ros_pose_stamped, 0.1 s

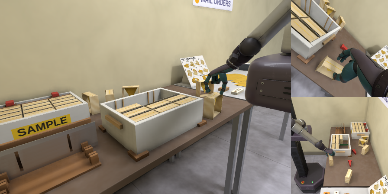R 416 -246 909, 3 1 -100, 99 14 3, 47, tips 15 16 124, 24 78 126, 6 78 125, -10 40 66, -21 39 59. Base. Camera 20 496 1145, 75 -59 -31, -63 -78 -5
pose: {position: {x: 0.4162, y: -0.2463, z: 0.9091}, orientation: {x: 0.657, y: 0.754, z: 0.015, w: 0.008}}
gripper: {position: 0.0471}
thumb: {thumb_x: 0.0149, thumb_y: 0.0160, thumb_z: 0.1244}
index: {index_x: 0.0242, index_y: 0.0782, index_z: 0.1257}
middle: {middle_x: 0.0059, middle_y: 0.0780, middle_z: 0.1252}
ring: {ring_x: -0.0099, ring_y: 0.0402, ring_z: 0.0659}
little: {little_x: -0.0213, little_y: 0.0387, little_z: 0.0593}
base: {forward: 0.0000, left: 0.0000, turn_left: 0.000}

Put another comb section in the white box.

pose: {position: {x: 0.4166, y: -0.2460, z: 0.9055}, orientation: {x: 0.657, y: 0.754, z: 0.012, w: 0.010}}
thumb: {thumb_x: 0.0148, thumb_y: 0.0156, thumb_z: 0.1244}
index: {index_x: 0.0242, index_y: 0.0783, index_z: 0.1257}
middle: {middle_x: 0.0058, middle_y: 0.0780, middle_z: 0.1252}
ring: {ring_x: -0.0099, ring_y: 0.0401, ring_z: 0.0658}
little: {little_x: -0.0207, little_y: 0.0388, little_z: 0.0589}
base: {forward: 0.0001, left: -0.0001, turn_left: 0.000}
